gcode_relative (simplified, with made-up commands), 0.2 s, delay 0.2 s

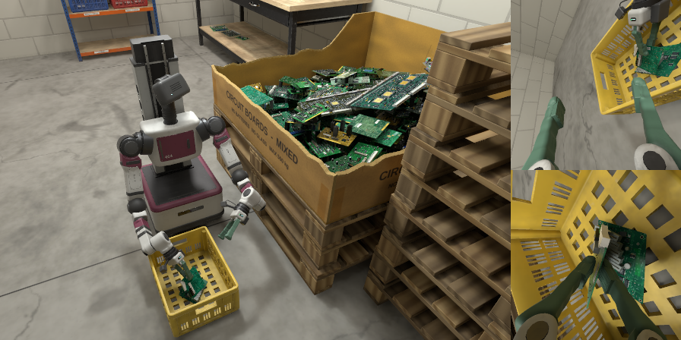R 551 -128 97, 56 35 -75, -64 -39 -66, 4. L 584 48 309, 43 -79 -44, -73 -2 -68, 100. Camera 1573 -298 1418, -72 36 -59, 44 90 0

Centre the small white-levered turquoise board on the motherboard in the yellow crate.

T1 G91 G1 X-0.1 Y0.2 Z-0.4 A0.1 B0.1 C0.0 S49.1
